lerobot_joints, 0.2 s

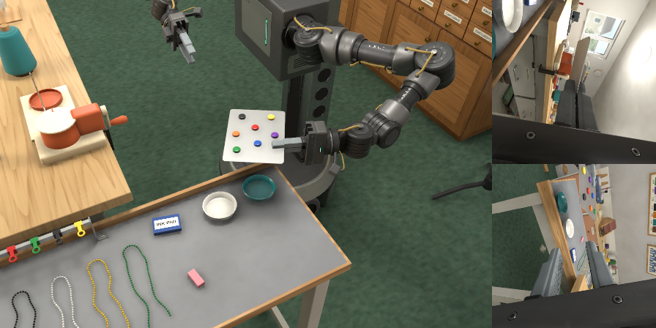R joints 104 14 -85 107 -23 3 -165, 448 184 206, -1 95 -32, -1 32 95, 30. L joints 66 122 -91 116 26 27 2, 386 587 154, 93 -36 -1, 1 0 100, 1. Torso joints 496. Camera 831 1289 946, -32 -62 -72, -89 46 0
{"right_j1.pos": 103.8, "right_j2.pos": 13.7, "right_j3.pos": -85.0, "right_j4.pos": 106.6, "right_j5.pos": -22.9, "right_j6.pos": 2.8, "right_j7.pos": -165.0, "right_grip.pos": 28, "left_j1.pos": 66.2, "left_j2.pos": 122.2, "left_j3.pos": -91.4, "left_j4.pos": 115.8, "left_j5.pos": 25.5, "left_j6.pos": 27.4, "left_j7.pos": 2.0, "left_grip.pos": 1, "t1.pos": 496.3}

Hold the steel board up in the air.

{"right_j1.pos": 99.9, "right_j2.pos": 13.6, "right_j3.pos": -84.7, "right_j4.pos": 107.7, "right_j5.pos": -18.9, "right_j6.pos": -0.3, "right_j7.pos": -167.9, "right_grip.pos": 28, "left_j1.pos": 64.7, "left_j2.pos": 119.0, "left_j3.pos": -86.5, "left_j4.pos": 118.9, "left_j5.pos": 23.3, "left_j6.pos": 28.6, "left_j7.pos": 1.9, "left_grip.pos": 0, "t1.pos": 496.4}
